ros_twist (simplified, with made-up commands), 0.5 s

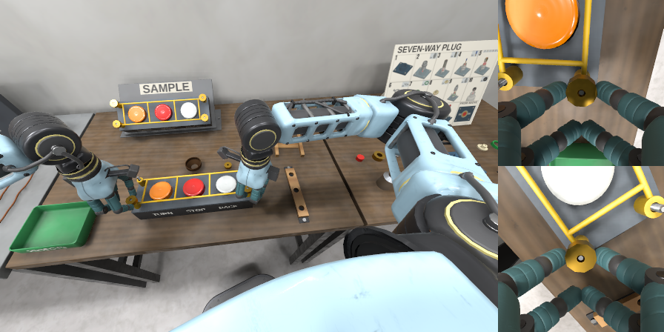R 334 -141 94, 0 0 -100, 64 -77 0, 21, tips 18 -18 131, 19 18 131, -19 7 127, -19 -6 127. L 444 175 94, 0 0 -100, -97 26 0, 21, tips 19 19 131, 19 -18 131, -19 -6 127, -19 7 127. Base. Camera 121 -30 526, 54 -24 -80, -41 -91 0

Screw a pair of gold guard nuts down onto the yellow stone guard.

right_twist: {linear: {x: 0.038, y: -0.008, z: 0.001}, angular: {x: 0.00, y: 0.01, z: 2.22}}
right_gripper: {position: 0.035}
right_thumb: {thumb_x: 0.000, thumb_y: -0.017, thumb_z: 0.002}
right_index: {index_x: 0.000, index_y: 0.022, index_z: 0.002}
right_middle: {middle_x: 0.000, middle_y: 0.033, middle_z: 0.008}
right_ring: {ring_x: 0.000, ring_y: -0.035, ring_z: 0.008}
left_twist: {linear: {x: -0.036, y: -0.016, z: 0.000}, angular: {x: 0.00, y: 0.00, z: 2.23}}
left_gripper: {position: 0.033}
left_thumb: {thumb_x: 0.000, thumb_y: 0.015, thumb_z: 0.002}
left_index: {index_x: 0.000, index_y: -0.019, index_z: 0.002}
left_middle: {middle_x: 0.000, middle_y: -0.036, middle_z: 0.008}
left_ring: {ring_x: 0.000, ring_y: 0.032, ring_z: 0.008}
cmd_vel: {linear: {x: 0.000, y: 0.000}, angular: {z: 0.000}}
